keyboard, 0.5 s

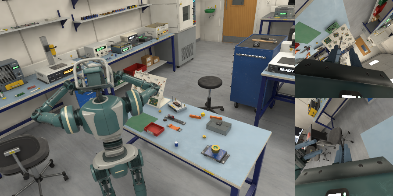R -464 774 1607, -76 59 28, 62 52 59, 3. L -571 743 1557, 49 55 68, -27 -65 71, 36. Base. Camera 1883, -6 50 87, 99 12 0

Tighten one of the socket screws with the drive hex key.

R> d114 f30 w25 k4 e19 l10 x3
